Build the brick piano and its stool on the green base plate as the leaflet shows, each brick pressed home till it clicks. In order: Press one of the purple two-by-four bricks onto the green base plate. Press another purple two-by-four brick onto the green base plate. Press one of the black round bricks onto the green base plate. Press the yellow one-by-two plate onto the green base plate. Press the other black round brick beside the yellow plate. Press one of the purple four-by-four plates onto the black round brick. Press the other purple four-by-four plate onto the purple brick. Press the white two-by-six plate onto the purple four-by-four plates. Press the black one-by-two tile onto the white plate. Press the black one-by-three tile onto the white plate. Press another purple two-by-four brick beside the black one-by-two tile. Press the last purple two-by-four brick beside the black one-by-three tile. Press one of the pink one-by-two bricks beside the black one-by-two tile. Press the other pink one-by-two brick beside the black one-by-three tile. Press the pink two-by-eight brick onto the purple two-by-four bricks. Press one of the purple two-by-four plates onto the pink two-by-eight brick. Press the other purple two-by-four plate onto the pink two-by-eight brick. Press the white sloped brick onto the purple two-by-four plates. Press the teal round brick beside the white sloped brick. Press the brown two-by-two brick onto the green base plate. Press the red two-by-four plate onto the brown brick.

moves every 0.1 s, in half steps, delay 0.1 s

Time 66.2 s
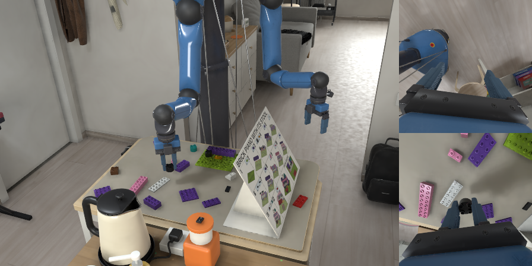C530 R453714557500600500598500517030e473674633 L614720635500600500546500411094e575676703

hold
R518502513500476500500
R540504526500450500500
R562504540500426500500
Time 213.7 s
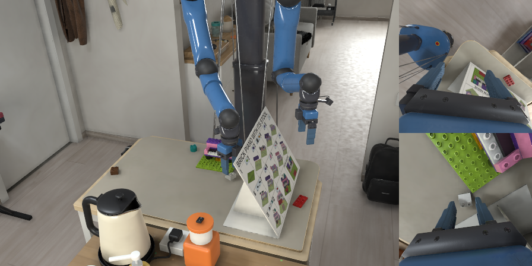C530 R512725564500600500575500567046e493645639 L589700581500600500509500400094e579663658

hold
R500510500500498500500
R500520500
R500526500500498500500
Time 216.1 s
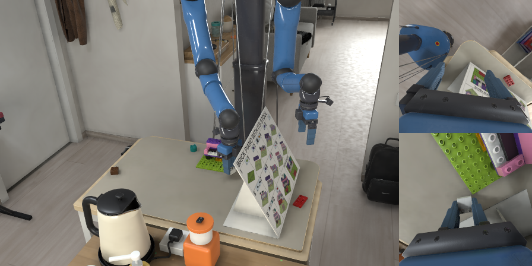C530 R512724565500600500568500573030e493646641 L589700581500600500509500400094e579663658

R490464555502418501500
R490460564502408501500
R489458565500404500500
R488458567500402500500
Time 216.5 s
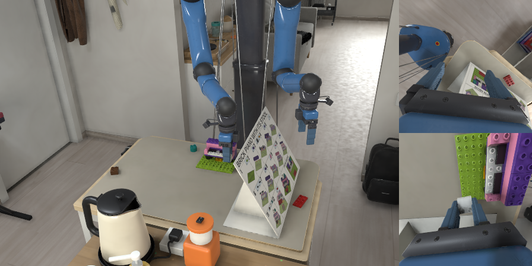C530 R510716576500600500518500598030e490654654 L589700581500600500509500400094e579663658

R489462568502402501500
R490474567502404501500
R490488564502406501500
R490498559500412500500
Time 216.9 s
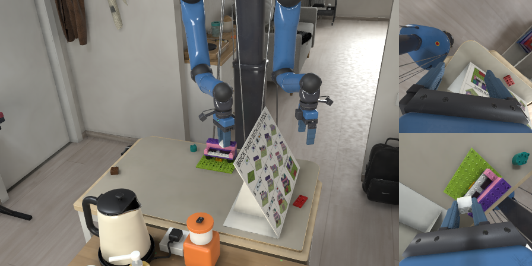C530 R508708591500600500447500585030e487659667 L589700581500600500509500400094e579663658

R491502550500422500500
R492508540500442500500
R496512526500462500500
R497508512502482501500
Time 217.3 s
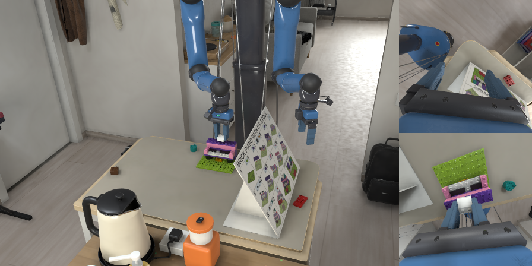C530 R506708602500600499410500543030e484662678 L589700581500600500509500400094e579663658

R499502502
R501500498500500500500
hold
hold
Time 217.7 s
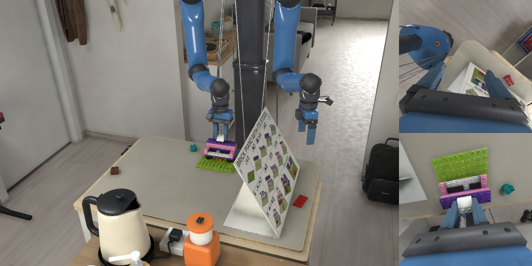C530 R506710603500600500406500535030e484662679 L589700581500600500509500400094e579663658

R499500502
hold
hold
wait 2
R500504500
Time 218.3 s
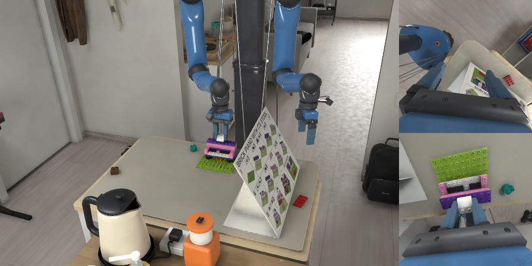C530 R505710603500600500406500535030e484662680 L589700581500600500509500400094e579663658

R502506501498500499500
R501508503
R499508502
R500514500
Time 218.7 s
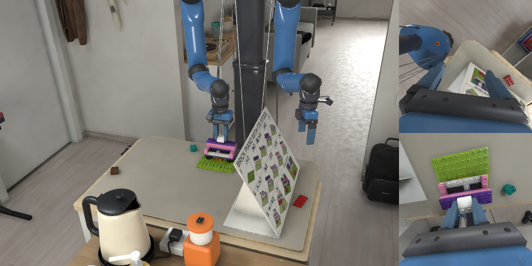C530 R506711604500600499406501535030e483662680 L589700581500600500509500400094e579663658

R500518500
R500520500
R500520500
R500520500500500500500
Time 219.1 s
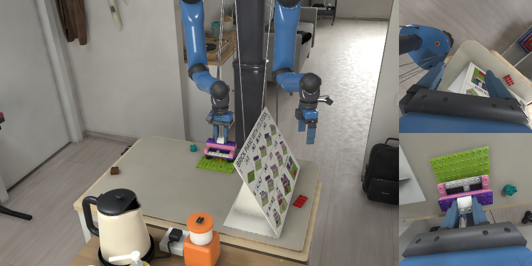C530 R506712604500600499406500535030e483662680 L589700581500600499509499400094e579663658

hold
hold
R500510500
R500502500500500500510
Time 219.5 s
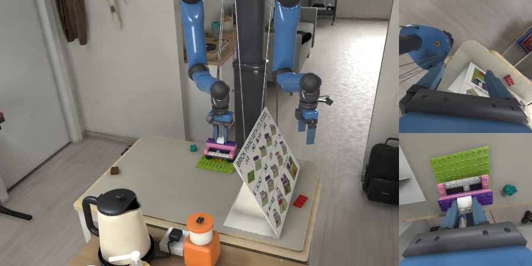C530 R506712604500600499406500535030e484662680 L589700581500600499509499400094e579663658

R500500500500500500507
hold
hold
hold
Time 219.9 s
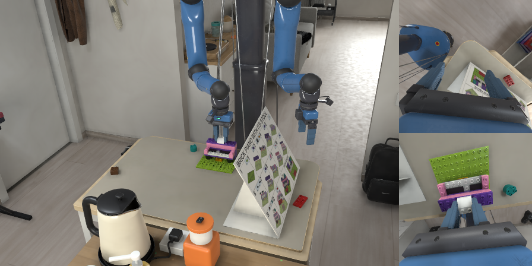C530 R506712604500600500406500535035e483662680 L589700581500600500509500400094e579663658

hold
hold
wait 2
R499474502
R496454502500504500509
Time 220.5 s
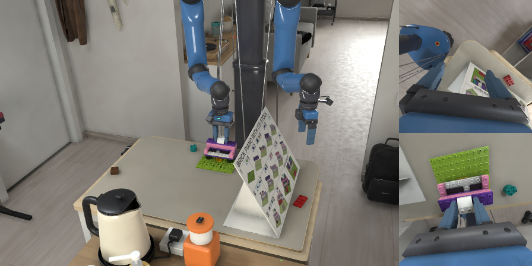C530 R506712604500600500406500535037e483662680 L589700581500600500509500400094e579663658

R482460510500516500500
R463476519500532500500
R433496534500556500500
R409510543500576500500
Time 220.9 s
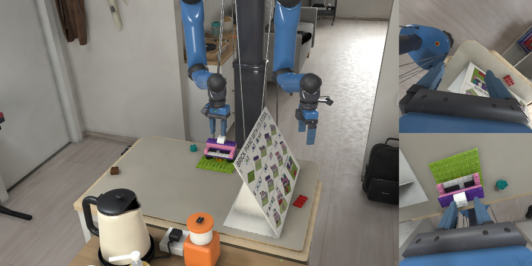C530 R501704606500600499412500547046e482662682 L589700581500600500509500400094e579663658

R408526545502578501500
R420542540502570501500
R438564530500556500500
R453576523500542500500
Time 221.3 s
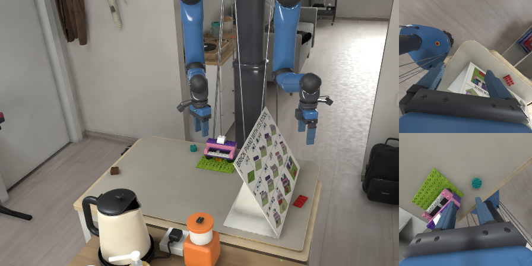C530 R482710615500600500450500587046e480663694 L589700581500600500509500400094e579663658

R467568515500528500500
R479548511502518501500
R490524505499510502500
hold
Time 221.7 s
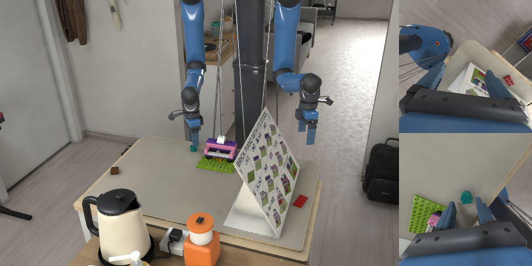C530 R475724619501600501472500596046e481663698 L589700581500600500509500400094e579663658

hold
hold
R500500500
hold
hold
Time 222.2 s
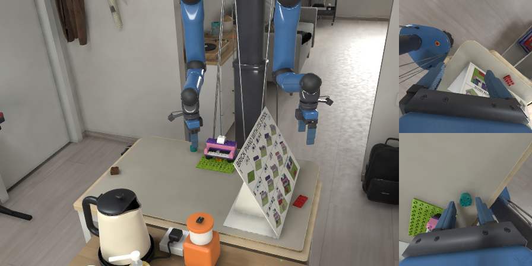C530 R474725619500600500474500596046e481663699 L589700581500600500509500400094e579663658

hold
hold
R501500498
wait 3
R498508499
R500520500
